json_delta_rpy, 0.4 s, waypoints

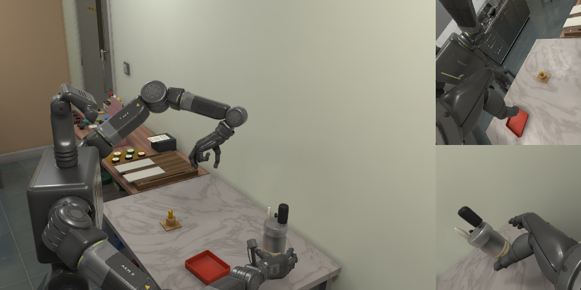R 624 -84 153, 21 94 -27, 98 -22 1, 96, tips 15 -12 123, 21 106 124, 4 106 125, -13 107 122, -28 104 102. L 440 213 342, 0 0 -100, 98 -17 0, 56, tips 15 -11 124, 24 -82 126, 6 -82 125, -10 -40 66, -21 -40 60. Base. Camera 203 -1186 1021, 18 90 -39, 98 -19 2

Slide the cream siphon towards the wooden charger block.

{"right": {"position": {"x": 12.4, "y": 11.9, "z": -34.0}, "rotation": {"roll": 5.8, "pitch": -1.0, "yaw": -0.8}}, "left": {"position": {"x": -5.9, "y": 1.1, "z": -20.0}, "rotation": {"roll": 0.0, "pitch": 0.2, "yaw": -13.0}, "thumb": {"thumb_x": 0.4, "thumb_y": 0.1, "thumb_z": 0.2}, "index": {"index_x": 0.2, "index_y": -0.3, "index_z": 0.0}, "middle": {"middle_x": 0.0, "middle_y": -0.2, "middle_z": 0.0}, "ring": {"ring_x": -0.1, "ring_y": 0.6, "ring_z": -0.1}, "little": {"little_x": -0.5, "little_y": -0.2, "little_z": 0.1}}}
